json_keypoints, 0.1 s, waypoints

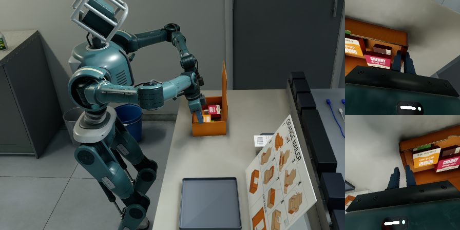R 466 -81 97, 20 4 -98, -7 100 3, 16. L 442 152 65, 21 1 -98, -7 100 -1, 9. Base. Camera 597 -1465 1001, -15 83 -53, 99 13 -9
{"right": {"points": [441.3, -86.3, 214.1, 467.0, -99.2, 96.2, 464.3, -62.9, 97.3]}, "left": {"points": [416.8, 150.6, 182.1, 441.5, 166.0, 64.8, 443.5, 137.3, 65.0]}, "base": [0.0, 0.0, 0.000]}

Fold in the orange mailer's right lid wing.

{"right": {"points": [501.0, -148.7, 232.8, 516.6, -144.7, 112.5, 513.1, -109.0, 118.7]}, "left": {"points": [417.1, 150.3, 174.2, 441.7, 164.5, 56.8, 443.3, 138.5, 56.9]}, "base": [-0.1, 0.0, 0.000]}
